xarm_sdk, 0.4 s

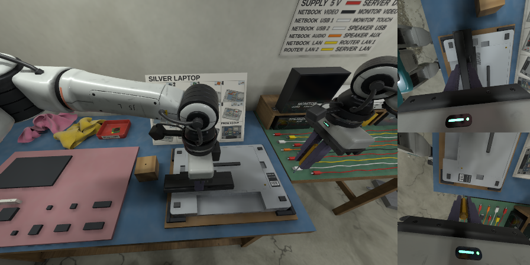R 399 -316 963, 0 0 -100, 100 5 0, 17. L 349 0 936, 0 1 -100, 100 6 0, 24. Base. Head 0 45. Camera 152 0 1335, 71 0 -71, 0 -100 0
right.set_servo_cartesian([398.7, -315.6, 963.4, -179.8, 0.0, 92.9])
right.set_gripper_position(113)
left.set_servo_cartesian([349.4, -0.2, 936.4, 179.8, -0.3, 93.3])
left.set_gripper_position(157)
base.move(0.0, 0.0, 0.0)
head.move(-0.1, 45.0)

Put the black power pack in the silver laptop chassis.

right.set_servo_cartesian([398.5, -315.5, 963.1, -179.8, -0.1, 92.9])
right.set_gripper_position(0)
left.set_servo_cartesian([315.6, -88.0, 935.4, 179.9, 0.1, 93.1])
left.set_gripper_position(3)
